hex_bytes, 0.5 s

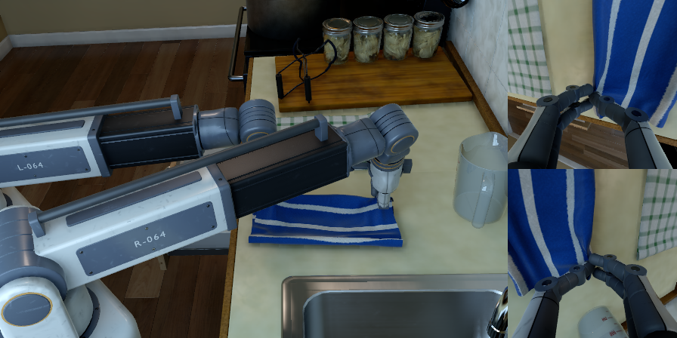R 212 727 831, 7 92 40, 9 -40 91, 0, tips 0 -5 143, 12 4 144, -12 7 145. L -8 727 856, 7 93 36, -9 37 -93, 0, tips 0 4 143, 12 -7 146, -12 -5 145. Camera 1693, -4 61 79, 100 7 0

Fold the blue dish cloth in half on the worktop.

7EE7248D599480880FFFF8008008008008008008008008007E28C38D86707CE7EFFFF800800800800800800800800800
